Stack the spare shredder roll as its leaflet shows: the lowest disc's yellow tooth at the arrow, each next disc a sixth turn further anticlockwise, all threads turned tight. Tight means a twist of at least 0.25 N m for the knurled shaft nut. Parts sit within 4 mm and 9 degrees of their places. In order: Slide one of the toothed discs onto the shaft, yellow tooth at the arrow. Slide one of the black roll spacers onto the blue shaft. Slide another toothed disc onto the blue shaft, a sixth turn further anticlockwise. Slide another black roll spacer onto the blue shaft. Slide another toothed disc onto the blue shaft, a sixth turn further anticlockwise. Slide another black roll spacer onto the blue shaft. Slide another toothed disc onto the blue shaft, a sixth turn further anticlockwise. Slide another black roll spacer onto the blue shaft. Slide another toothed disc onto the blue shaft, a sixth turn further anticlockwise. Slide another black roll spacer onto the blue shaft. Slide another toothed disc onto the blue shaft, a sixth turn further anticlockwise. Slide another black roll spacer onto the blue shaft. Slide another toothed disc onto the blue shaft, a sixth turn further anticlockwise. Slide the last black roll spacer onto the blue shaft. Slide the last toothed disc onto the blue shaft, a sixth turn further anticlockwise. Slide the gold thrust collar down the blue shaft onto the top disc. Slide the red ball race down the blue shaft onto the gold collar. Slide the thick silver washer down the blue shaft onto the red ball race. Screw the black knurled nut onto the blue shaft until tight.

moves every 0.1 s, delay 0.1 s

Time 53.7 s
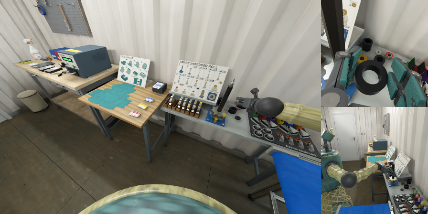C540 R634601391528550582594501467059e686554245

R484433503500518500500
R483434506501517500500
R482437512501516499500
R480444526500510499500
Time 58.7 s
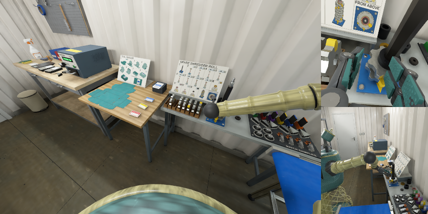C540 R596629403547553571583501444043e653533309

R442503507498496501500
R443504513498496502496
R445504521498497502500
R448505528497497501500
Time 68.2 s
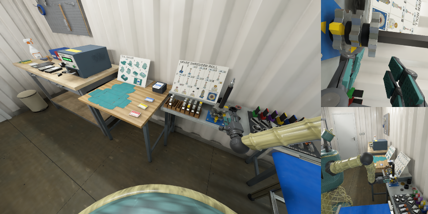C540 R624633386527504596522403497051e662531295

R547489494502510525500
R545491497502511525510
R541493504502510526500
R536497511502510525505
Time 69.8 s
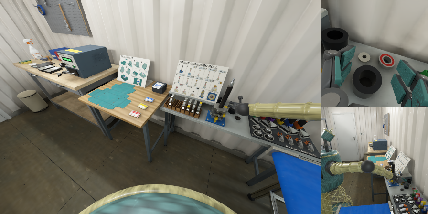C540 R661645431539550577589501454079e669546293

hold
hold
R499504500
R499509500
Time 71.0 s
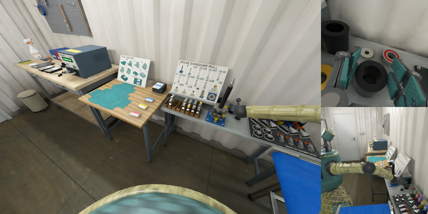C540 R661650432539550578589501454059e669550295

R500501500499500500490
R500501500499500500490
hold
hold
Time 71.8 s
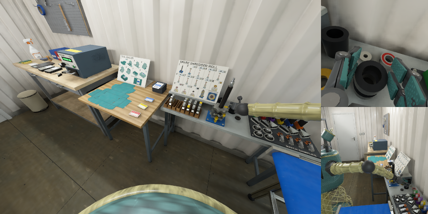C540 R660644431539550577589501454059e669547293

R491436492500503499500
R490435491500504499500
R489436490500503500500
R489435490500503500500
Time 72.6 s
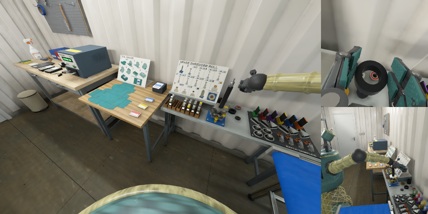C540 R653591423545550574585501447059e666520276

R473442488500503500500
R462448487500503500500
R452460486500503500500
R446470487
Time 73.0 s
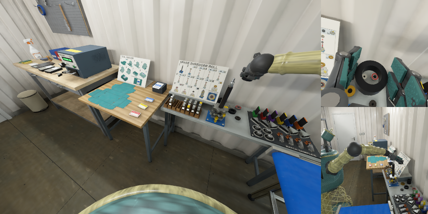C540 R640568417548550572583501444059e660507270

R446478488500502499500
R454484490
R468495493500501500500
R483506496
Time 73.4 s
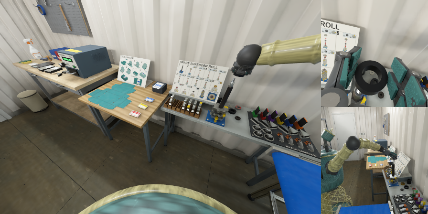C540 R620560412550549571582500442059e651496273

R494507499
hold
hold
hold
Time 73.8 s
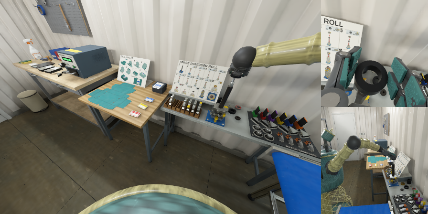C540 R617562412550550571581501442059e649495274

R498499500
hold
R498500500
R498499500
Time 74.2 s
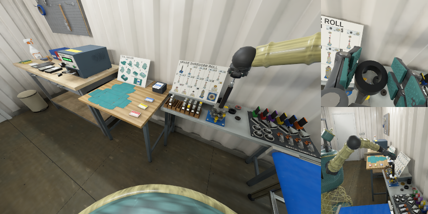C540 R617562412550550571581501442059e649495275

hold
hold
hold
R499510499
R499521499
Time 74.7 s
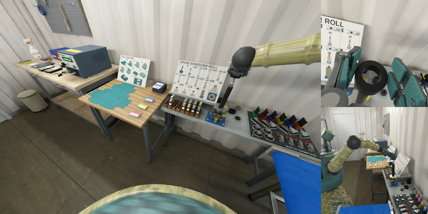C540 R617563412550550571581501442059e649495275

R500531500
R500534500
R499530499500500501500
R499526499
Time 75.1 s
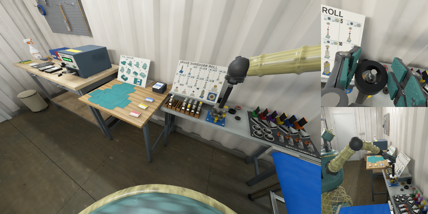C540 R617575412550550571581501442059e650499279

R499528499
R499534499
R499542500
R500549499e499518523
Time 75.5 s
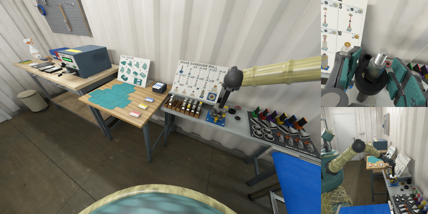C540 R617588412550550571581501442059e652504285

R499551499e499519524
R498550500
R499547499
R499542499
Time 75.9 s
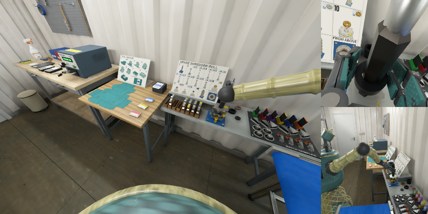C540 R617610412550550571581501442059e652513295

R499530499
R499518499
R499508499
R499503500499500500516
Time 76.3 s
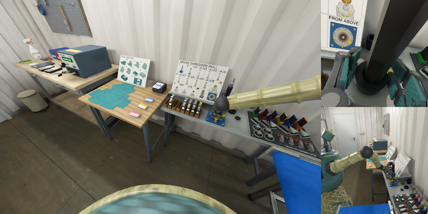C540 R617624412550550571581501442059e652520301

R499500500
R499500499500500500500
hold
hold
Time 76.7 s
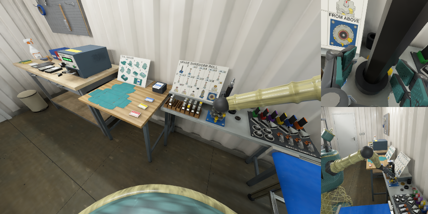C540 R617625412550551570581501442075e652520302

R500499500
hold
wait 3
R500499499
hold
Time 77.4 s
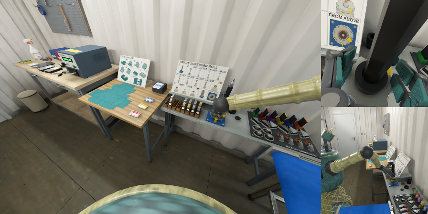C540 R617625412550551571581501442075e652521302

hold
hold
R495495493
R488490486499500500490
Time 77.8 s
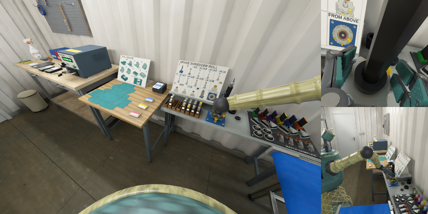C540 R617624411550551570581501442075e652520301

R476487480498500501500
R464488479495499503469
R453493483491498505500
R446499489488497507478e476482514
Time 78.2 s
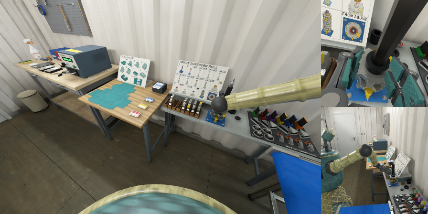C540 R605620403547556568582501443045e651516300

R446505501485496509500e473485520
R449508513484496510495
R457510527483496511500
R462512538482495512500
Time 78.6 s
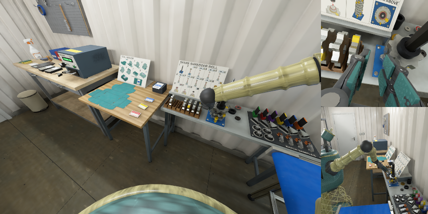C540 R584622405536574556585499447028e640510308

R469511541484495511500
R475510538486496510500
R485512528489497508500
R493514518492498506500
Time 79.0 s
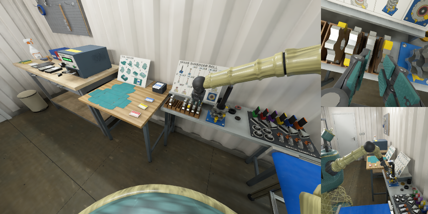C540 R571627420522590539588499452028e630515320

R498509509496498504500
hold
R500499500
hold
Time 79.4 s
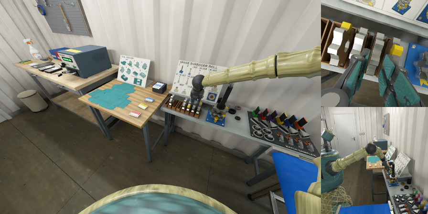C540 R570630424517592534589501454028e630520324

R500501500
R501506502
R502511504
R502514505
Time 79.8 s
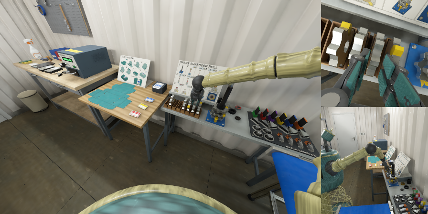C540 R571632424517592534589501454028e630520324

R502513505
R501509503
R501504501500500499472
hold
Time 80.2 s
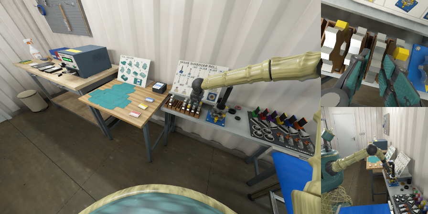C540 R572637426517592534589501454028e629523327

R500500500
hold
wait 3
R500489500
R500476500
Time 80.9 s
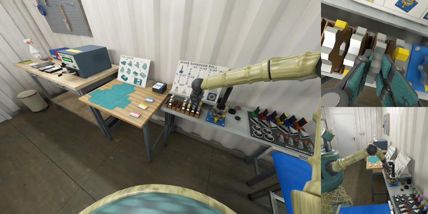C540 R572637426518592534589500454018e629523327

R500455501
R500439499503498498500
R504432500505492494500
R508435501507487490500
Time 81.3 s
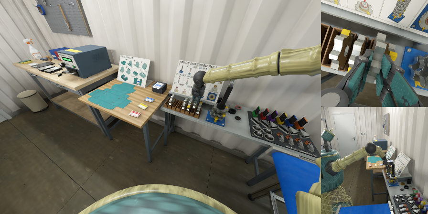C540 R572622426518592534589500455018e630517321

R513444502508483488500
R515453502509481486500
R517460502510480486500e513488475
R516464502509480486500
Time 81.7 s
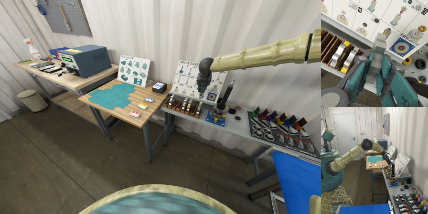C540 R578599427523584549596488477018e633506310

R517465502509480485500
R518465502510480485500
R518465502510480485500
R519465501510481485500
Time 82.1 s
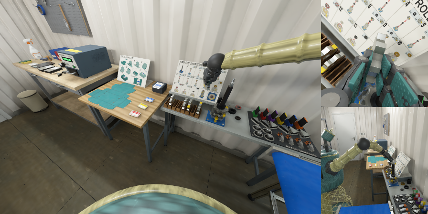C540 R585585429521572566595468503018e641503299

R520467499510482485500
R520469495510482483500
R520471490511484482500
R520474484511486481500
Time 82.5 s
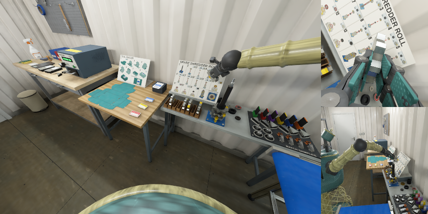C540 R594572429515557581581446523018e649503287

R520478478512489480500
R520482473513491479500
R519486467513492478500
R519489463513494478500
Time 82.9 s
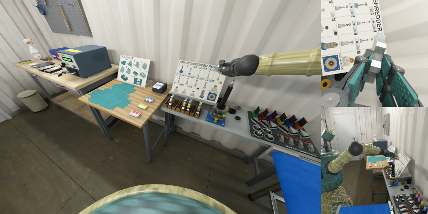C540 R603564420513538591557421524018e660507272

R518491461514494478500
R518495463514494478500
R516505470514495479500
R512514478513495480500
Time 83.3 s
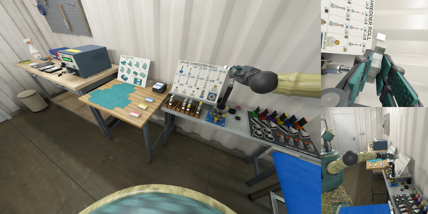C540 R612561405513515598526404512018e674522254

R506519488511496484500
R503517495508497489500
R500509498504499494500
hold
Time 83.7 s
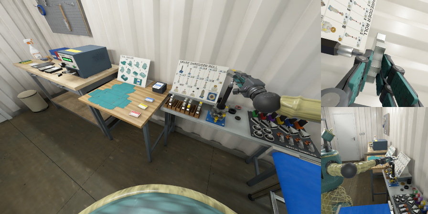C540 R616568398508498600502400498018e681539248

hold
hold
R498502500503504500500
R496507501503508500500
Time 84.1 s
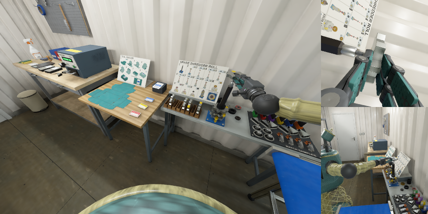C540 R616569398508498600501400498018e682539248

R493512502502511499500
R491514502502513499500
R491514501502513499500
R492514501502512499500
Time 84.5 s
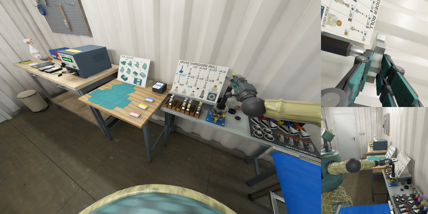C540 R614575399524497597500400497018e676531261

R493513502503512499500
R493513502503511499500
R494512502502508499500
R496511500502504499500
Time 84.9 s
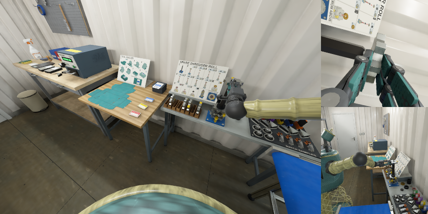C540 R612582400542496591499400496018e668526279

R498512499502502499500
R499513500
R499518500502500499500
R500526500
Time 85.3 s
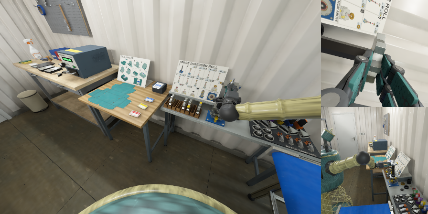C540 R611588400545496589499400496018e665527286

R500538500
R500546500e496525526
R500550501
R500549500
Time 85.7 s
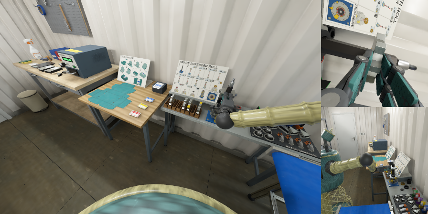C540 R611604400545495589499400495018e664534294

R500540500
R500530500500500500500
R500519500499500500500
R500511500498501501500
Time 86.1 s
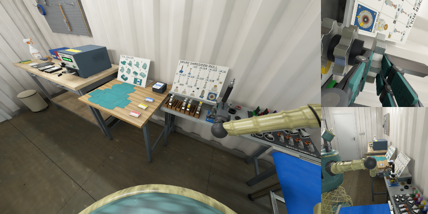C540 R611622400545496589499400496018e662544303

R500504500499501501500
R500502500499500500510
R500501499499500500508
hold
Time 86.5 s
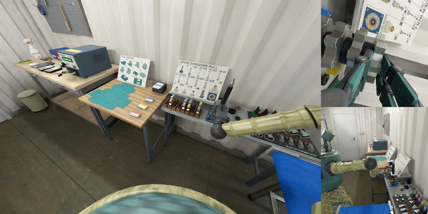C540 R611626400545500589501400499020e662545304

hold
hold
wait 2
R494500490
R490500480500500500503
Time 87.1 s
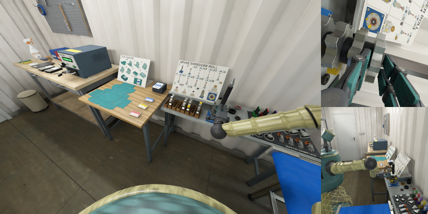C540 R611626400546500589501400500026e662545304

R492500476500500502500
R500500477500499505513
R516501480500498510500
R531501484500497515518
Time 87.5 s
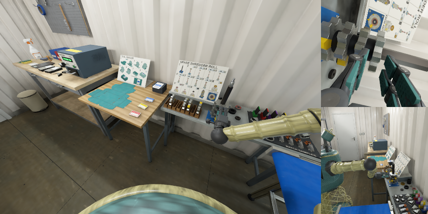C540 R609626391545502589505400500039e665546300

R538502486500497517500
R537502487500497516500
R535502488499497516512
R536503493499498519500
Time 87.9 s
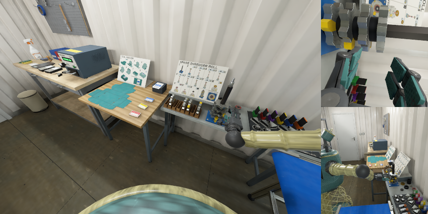C540 R623627385540512591527404501057e679551274

R539504497500498521500
R539506506500499523507
R536508517500500525500
R531509531500502526500
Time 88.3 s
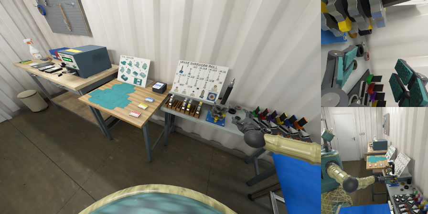C540 R640629384532524592555417503076e688565245

R525510543499504526500
R519511551499505525500
R516512555499506525500
R516512556499506525500
